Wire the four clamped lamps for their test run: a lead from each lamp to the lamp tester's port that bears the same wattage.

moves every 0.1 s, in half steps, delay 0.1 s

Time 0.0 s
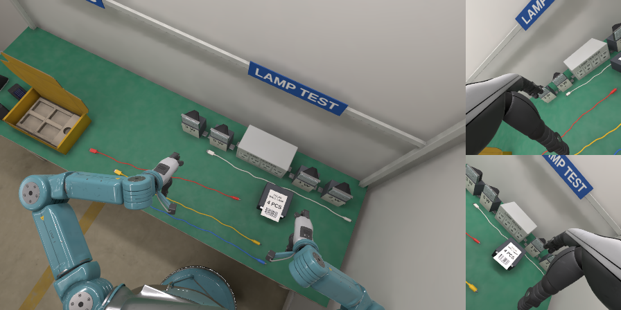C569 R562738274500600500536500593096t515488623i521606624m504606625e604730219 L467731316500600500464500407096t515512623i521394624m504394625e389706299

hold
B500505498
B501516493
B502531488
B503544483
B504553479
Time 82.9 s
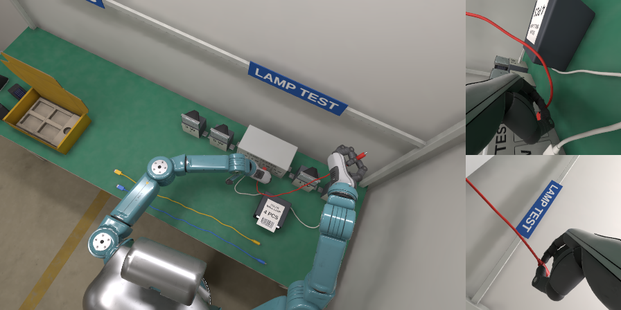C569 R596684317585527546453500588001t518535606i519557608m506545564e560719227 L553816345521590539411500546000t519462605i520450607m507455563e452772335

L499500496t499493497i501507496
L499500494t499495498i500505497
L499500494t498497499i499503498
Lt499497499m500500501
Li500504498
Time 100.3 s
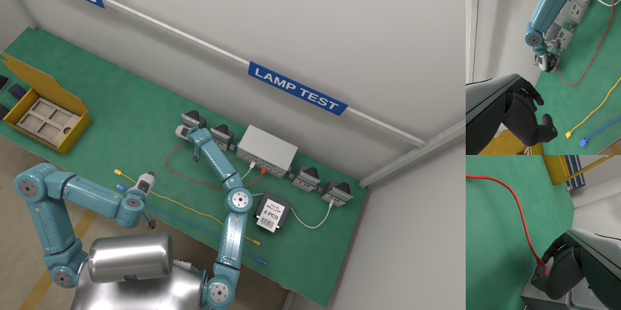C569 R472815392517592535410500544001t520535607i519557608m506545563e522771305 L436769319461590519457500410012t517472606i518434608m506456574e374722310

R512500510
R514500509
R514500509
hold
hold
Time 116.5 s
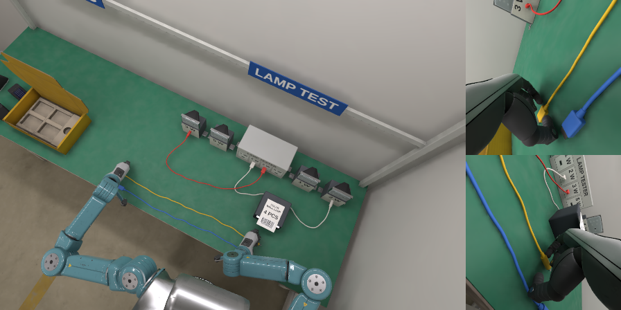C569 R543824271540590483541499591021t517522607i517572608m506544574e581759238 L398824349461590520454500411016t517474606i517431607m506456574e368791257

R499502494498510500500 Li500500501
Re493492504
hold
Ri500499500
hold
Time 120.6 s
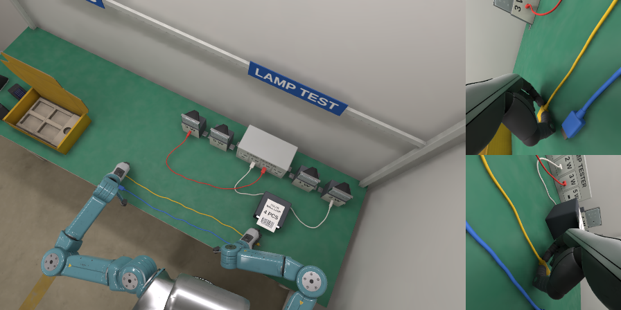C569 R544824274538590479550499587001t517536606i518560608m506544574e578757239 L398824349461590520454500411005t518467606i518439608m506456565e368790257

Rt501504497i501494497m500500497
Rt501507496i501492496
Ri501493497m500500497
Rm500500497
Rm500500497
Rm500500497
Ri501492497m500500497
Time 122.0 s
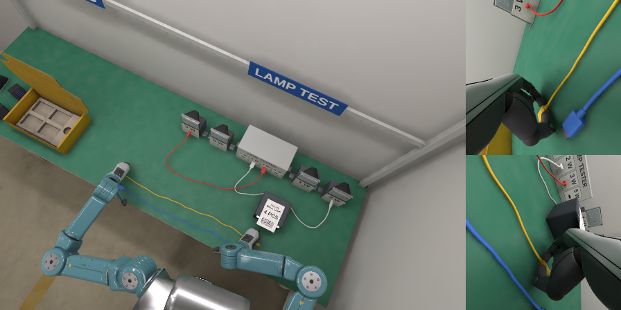C569 R543824273538590478550500587001t518536605i518558607m507545563e578755239 L398823348461590520454500411005t518467606i519439608m506455563e368790257

R492468491494500489500t500505498i501495498 L504466497506500511500t500495498i500506497
R488448490491500484500t500503499i500497499 L505446497508500517500t500497499i499504498
R486426493490500480500e467468509 L507428496510500520500e500486522
R487410498487500478500e464458505 L509412496511500522500i501503498e502484530
R490402502487500478500e458434496 L509400496511500522500e501480535
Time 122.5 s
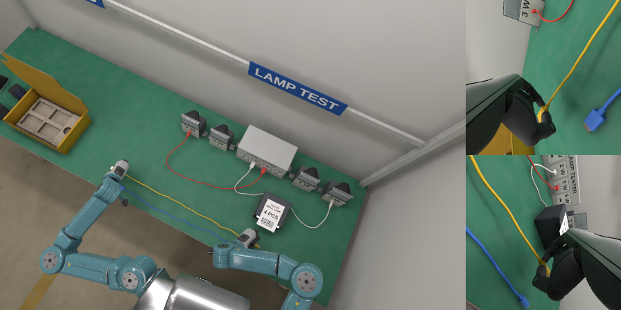C569 R541808271550581471550500587001t518536606i518558607m507545563e570746241 L399807348449582526454500411005t518467606i518439608m506455563e368787261

R491396506487500478500e450414484 L509396496511500522500t501496498i501504498e504474542
R491396506488500480500e444408477 L511396494511498522500t500497498m500500501e506470548
R491406506488500482500e445418472 L509406496510498520500t500496498e507470545
R493418504491500484500e450434474 L507418496508500517500t500495498e508474541
R493440504493500487500e461454479 L505440497505500513500t500496498m500500499
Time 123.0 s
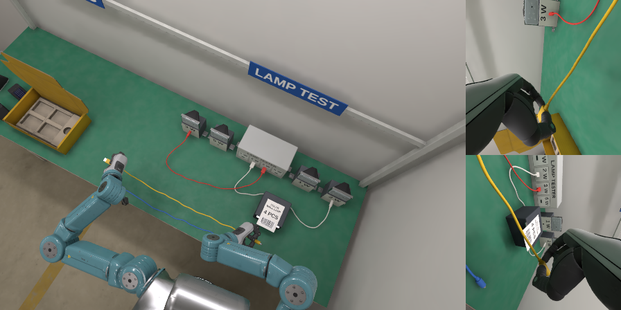C569 R539782272563568463550500587001t518536606i518558607m507545563e557725235 L400781347435568533455500411005t518467606i518439608m506455564e369780272

R496458503496500491500e472470485 L504458499504500509500t500497499
R498480500e486486493 L502478500
R500494500 Lm500500501
hold
hold
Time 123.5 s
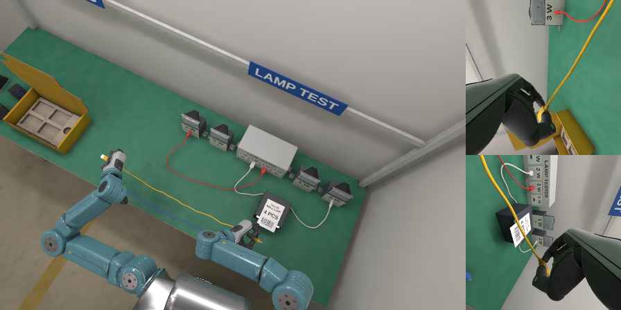C569 R539776272566565462550500587001t518536606i518558607m507545563e553721233 L401775347432565534455500411005t518467606i518439608m506455563e370778275

hold
hold
hold
hold
hold
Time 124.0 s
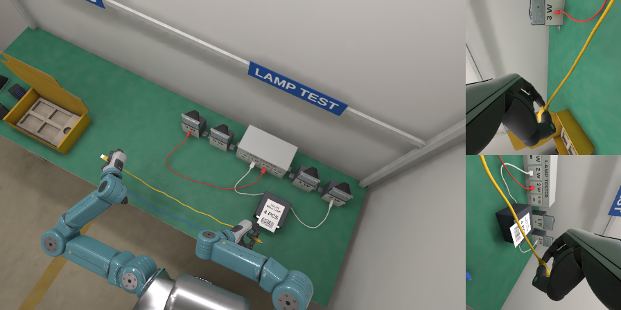C569 R539776272566565462550500587001t518536606i518558607m507545563e553721233 L401776347432565534455500411005t518467606i518439608m506455564e370778275

hold
R513488505500498498500 L521500502500502500500
R527474511499494496500 L545500501500506500500
R542460516499490496500 L574498501498508500500
R551452518499488494500 L590498502496510499500
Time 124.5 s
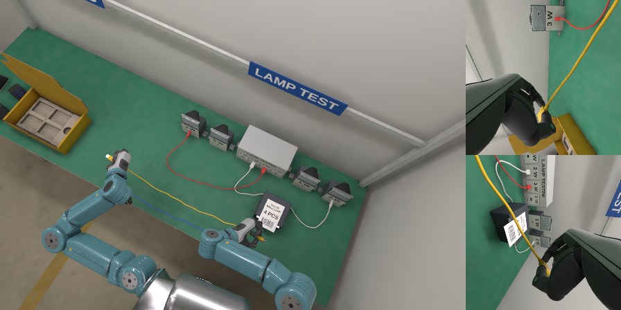C569 R544771274569563465546499589001t518536606i518558607m507545563e557719230 L409775347433565536452499412005t518467606i518439608m506455564e372775280

R559444521501486494500e545488468 L602496502496512499500
R564442524501484494500 L606498501496514499500
R564440524501484494500 L611498502496514499500
R564440524500484492500t500504499i501495498 L611496502497514496500
R564440522500484492500t500505498i501495497 L609496502497514496500
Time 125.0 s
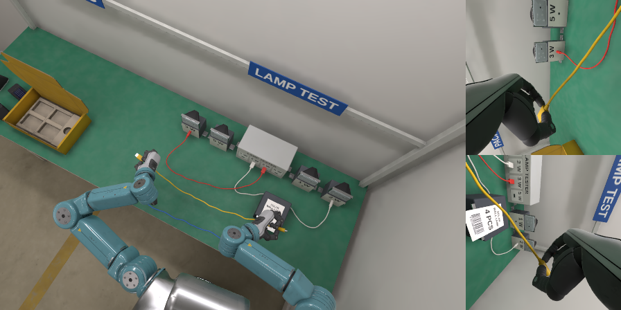C569 R558757280576560473535497594001t518536606i518558607m507545563e566717223 L435775347438567541443497418005t518467606i518439608m506455564e382766295

R564440524500484492500i501494497 L609498502496514499500e573456559
R564440524500486492500t501507497i502493496e535498470 L609498502496512499500e576454552
R564440522500486492500e533502471 L609498502495512497500
R564444524501484494500t501508497i501492496 L609498504497514496500
R564440524501484494500 L611496502498516498500i500503498
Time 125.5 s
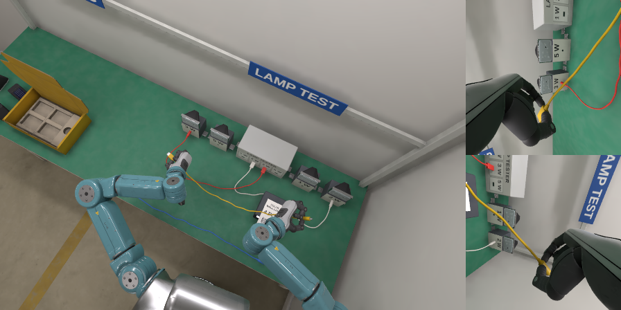C569 R577740287583554485520495598000t518536606i519558607m507545563e577716213 L467774349445570546433495426005t518467606i518439608m506455564e406753313

R561438520500484492500 L608496500496516499500
R561438520500484492500e529512484 L608500500495516497500e582478522
R561438518500482492500e533520489 L607502496495522497500t501496498i501504498e575482515
R558440515500482492500e531522492 L606502491493528497500e568488511
R551442510500482492500e522514489 L599506486491532496500i501505498m500500499e557496509
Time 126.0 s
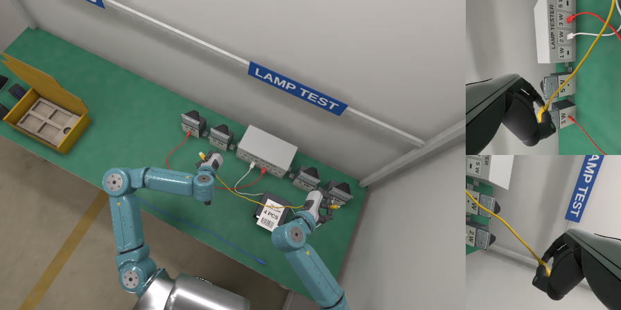C569 R594723292587548498505495600000t518536606i518558608m507545563e584719209 L496774348454573552420493440005t519467606i518439608m506455564e428748318

R544444507500484492500 L591506484491534494500t501495498i501506498e546498505
R537448503500484492500 L584508481491536496500t500494497i501506497
R533450499500484492500 L578508480491538496500t500493497i501507497
R533452499500484492500 L576510481489538496500i501506497
R533452501500484492500t500505498i501494497 L574508481489536494500i501507497
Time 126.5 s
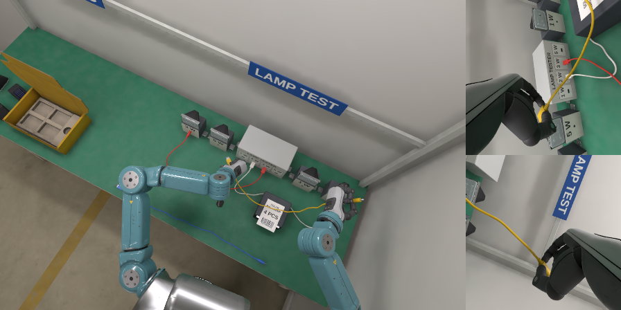C569 R604709294590542511490495599000t518536606i518558608m507545563e587719205 L519777343475579556405491469005t519467606i518439608m506455563e438749320

R533452501501484494500t500503499i501496498 L575510479489536494500t500495498i501505498
R535454501501484494500t500504498 L576510481491538494500t500496498i501504498
R535454499500484492500t500505498i501495497 L574510483491538496500t500497498
R533454499500486492500t501506497i501494496 L574510481491536496500t500496498e540506498
R533452499501486494500t501507497i501493496 L576510481489536496500t500497499
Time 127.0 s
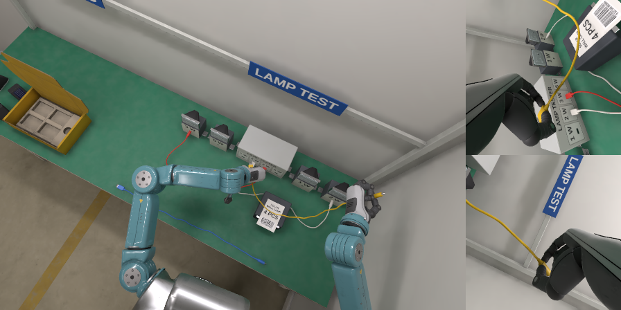C569 R613696294590537524476496597000t518536606i518558608m507545563e588719203 L540779338496585553400494503005t518467606i518439608m506455563e448752320

R533452501501484494500t501506497i501494496 L576510482489536496500
R533454503500484492500t500505498i501495497 L576512482489536496500
R527460505500484492500t500506497i501494496 L573518485491536494500i500503498
R509478514500482492500i501493496 L558544494491534496500t500496498i500504498
R491500526500482490500i501494497 L542570504493530495500t500495498
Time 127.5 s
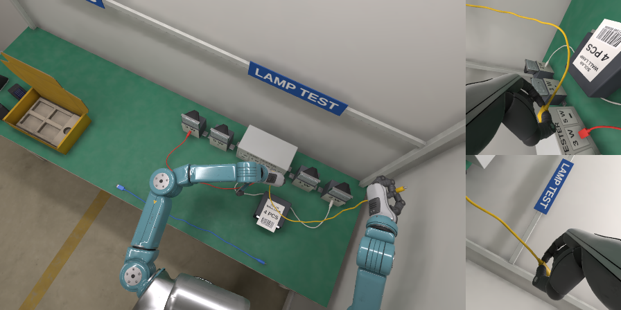C569 R620686296587531537461498592000t518536606i518558608m507545563e585718206 L559785333515589543406499535005t518467606i518439608m506455563e462759318

R480516531500484492500t501503499i501496498 L525576511495524497500i501506498
R477518525501488494500 L511564512495516497500t500494497i501506497
R483514516 L504540507498508498500t500496498i501504498
R491508508500496498500t500503498 L501522504t500497498
R496504503 L500508502
